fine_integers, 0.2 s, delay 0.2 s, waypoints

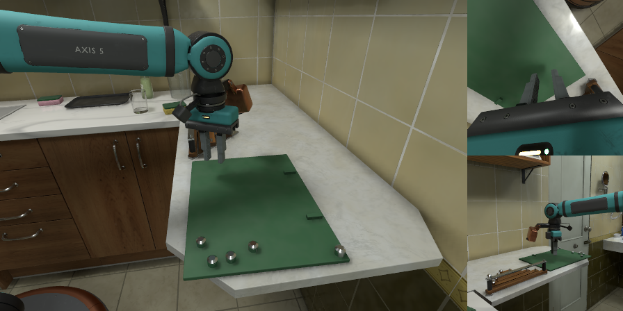R 647 -109 980, 0 1 -100, -59 81 0, 26. Camera 424 -580 1270, 44 75 -49, 85 -52 -3
64740,-10892,97987,-9787,29790,109,2575

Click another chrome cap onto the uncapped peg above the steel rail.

57807,-20938,98039,-9817,29832,62,2575
